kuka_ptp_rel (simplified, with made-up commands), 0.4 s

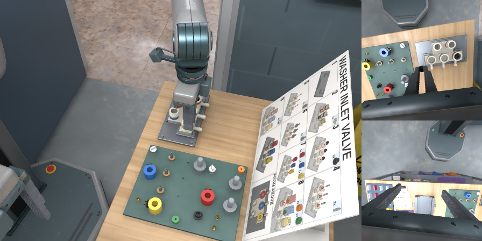R joints 101 56 -81 124 -75 101 -110, 475 -278 238, 0 0 -100, 0 100 0, 128. L joints 83 37 -83 104 -95 94 -108, 601 177 90, 0 -1 -100, -10 100 -1, 14. Torso joints 714. Camera 777 -346 776, -23 59 -78, 93 36 0

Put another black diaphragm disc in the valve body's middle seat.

R: PTP_REL {A1 -0.05, A2 0.01, A3 -0.02, A4 -0.10, A5 -0.04, A6 -0.01, A7 -0.12}
L: PTP_REL {A1 -2.19, A2 7.72, A3 0.09, A4 3.11, A5 -1.18, A6 -1.61, A7 -4.62}
L: GRIP(10.6)
